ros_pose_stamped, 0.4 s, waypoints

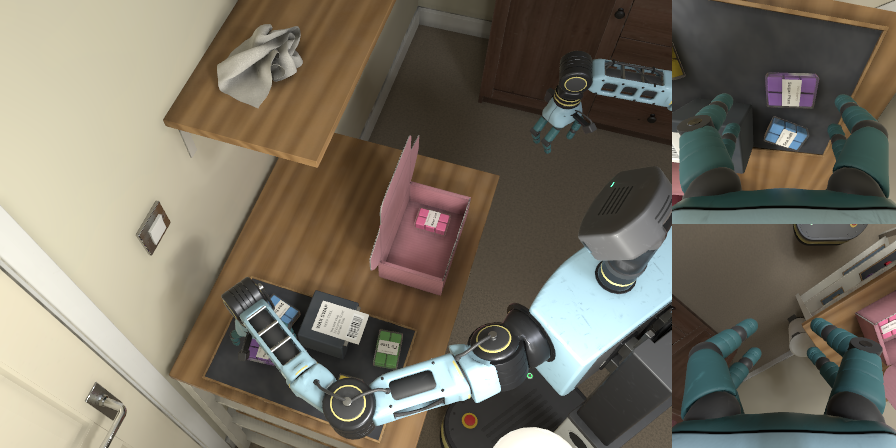R 438 -282 213, 0 0 -100, 0 100 0, 54, tips 19 -35 131, 19 35 131, -19 35 131, -19 -35 131. L 452 544 108, -1 -2 -100, 74 67 -2, 106, tips 19 61 131, 19 -61 131, -19 -61 131, -19 61 131. Base. Camera -135 630 1517, 45 -23 -86, -56 -83 -7
right_pose: {position: {x: 0.4377, y: -0.2818, z: 0.2127}, orientation: {x: 0.000, y: -1.000, z: 0.001, w: 0.001}}
right_gripper: {position: 0.0539}
right_thumb: {thumb_x: 0.0186, thumb_y: -0.0348, thumb_z: 0.1307}
right_index: {index_x: 0.0186, index_y: 0.0353, index_z: 0.1309}
right_middle: {middle_x: -0.0186, middle_y: 0.0351, middle_z: 0.1308}
right_ring: {ring_x: -0.0186, ring_y: -0.0353, ring_z: 0.1309}
left_pose: {position: {x: 0.4515, y: 0.5442, z: 0.1081}, orientation: {x: -0.403, y: -0.915, z: 0.010, w: 0.001}}
left_gripper: {position: 0.1059}
left_thumb: {thumb_x: 0.0187, thumb_y: 0.0609, thumb_z: 0.1309}
left_index: {index_x: 0.0186, index_y: -0.0611, index_z: 0.1311}
left_middle: {middle_x: -0.0186, middle_y: -0.0608, middle_z: 0.1311}
left_ring: {ring_x: -0.0186, ring_y: 0.0609, ring_z: 0.1310}
base: {forward: 0.0000, left: 0.0000, turn_left: 0.000}

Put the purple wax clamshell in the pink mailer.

right_pose: {position: {x: 0.4373, y: -0.2821, z: 0.2127}, orientation: {x: 0.000, y: -1.000, z: 0.000, w: 0.001}}
right_gripper: {position: 0.0540}
right_thumb: {thumb_x: 0.0186, thumb_y: -0.0350, thumb_z: 0.1307}
right_index: {index_x: 0.0186, index_y: 0.0354, index_z: 0.1308}
right_middle: {middle_x: -0.0186, middle_y: 0.0354, middle_z: 0.1308}
right_ring: {ring_x: -0.0186, ring_y: -0.0354, ring_z: 0.1308}
left_pose: {position: {x: 0.4577, y: 0.5563, z: 0.1071}, orientation: {x: -0.402, y: -0.916, z: 0.000, w: 0.001}}
left_gripper: {position: 0.1057}
left_thumb: {thumb_x: 0.0187, thumb_y: 0.0615, thumb_z: 0.1309}
left_index: {index_x: 0.0186, index_y: -0.0614, index_z: 0.1312}
left_ring: {ring_x: -0.0186, ring_y: 0.0608, ring_z: 0.1311}
base: {forward: 0.0000, left: -0.0002, turn_left: 0.000}
